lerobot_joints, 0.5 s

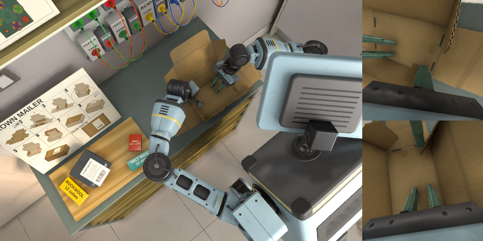R joints 106 29 -74 92 91 -71 150, 554 -33 18, 2 52 -86, 100 -2 1, 24. L joints 124 30 -92 86 -78 73 -127, 575 84 36, 0 -33 -94, 2 94 -33, 0. Torso joints 324. Base. Camera 218 367 1165, 26 -15 -95, -61 -79 -4
{"right_j1.pos": 106.5, "right_j2.pos": 29.2, "right_j3.pos": -74.1, "right_j4.pos": 91.9, "right_j5.pos": 91.1, "right_j6.pos": -70.9, "right_j7.pos": 149.6, "right_grip.pos": 22, "left_j1.pos": 123.5, "left_j2.pos": 29.9, "left_j3.pos": -92.1, "left_j4.pos": 86.1, "left_j5.pos": -77.8, "left_j6.pos": 72.6, "left_j7.pos": -126.7, "left_grip.pos": 0, "t1.pos": 323.6, "forward.pos": 0.0, "left.pos": 0.0, "turn_left.pos": 0.0}

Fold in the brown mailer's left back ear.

{"right_j1.pos": 106.0, "right_j2.pos": 29.0, "right_j3.pos": -74.7, "right_j4.pos": 91.5, "right_j5.pos": 90.9, "right_j6.pos": -70.9, "right_j7.pos": 149.4, "right_grip.pos": 22, "left_j1.pos": 123.5, "left_j2.pos": 24.3, "left_j3.pos": -93.8, "left_j4.pos": 81.0, "left_j5.pos": -79.6, "left_j6.pos": 74.0, "left_j7.pos": -125.8, "left_grip.pos": 0, "t1.pos": 323.2, "forward.pos": 0.0, "left.pos": 0.1, "turn_left.pos": 0.0}
